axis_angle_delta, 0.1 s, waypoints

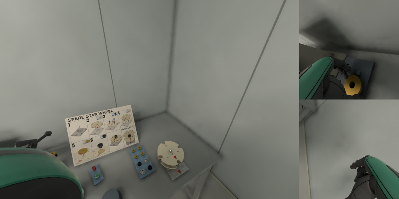R 212 -567 1133, 17 -33 -93, 98 15 13, 64, tips 15 -7 124, 15 101 125, 6 44 74, -10 41 66, -21 39 60. L 94 854 882, 0 2 -100, 28 -96 -2, 43, tips 15 -14 124, 24 -72 125, 6 -72 125, -10 -40 58, -21 -40 53. Base. Head 28 25. Camera 87 43 1489, 80 42 -43, 47 -88 -1

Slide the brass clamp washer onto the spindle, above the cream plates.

right position: 0.0 0.0 0.0; thumb: 0.0 -0.1 0.0; index: 0.0 0.0 0.0; middle: 0.0 0.0 0.0; ring: 0.0 0.0 -0.1; little: 0.0 0.0 0.0
left position: -0.1 0.0 3.6; gripper: 3.0; thumb: 0.1 -1.0 -0.1; index: -0.1 0.3 -0.1; middle: 0.0 0.3 -0.1; ring: 0.0 0.0 0.0; little: 0.0 -0.1 0.0
base: 0.0 0.0 0.0
head: -0.4 0.0
